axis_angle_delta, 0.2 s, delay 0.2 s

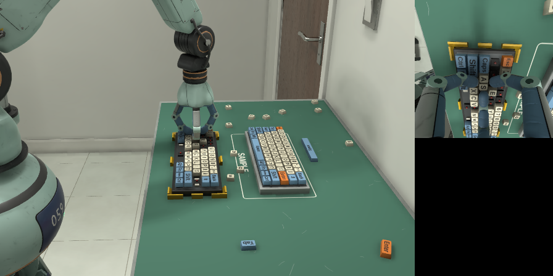R 385 299 42, 0 0 -100, 88 -47 0, 24, tips 0 -20 132, 17 10 133, -17 10 132. Base. Camera 379 -752 540, 3 90 -43, 100 -4 0

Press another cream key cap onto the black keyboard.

position: -0.1 0.5 0.0; gripper: 1.4; thumb: 0.0 0.5 0.0; index: -0.5 -0.3 -0.1; middle: 0.4 -0.2 0.0
base: 0.0 0.0 0.0
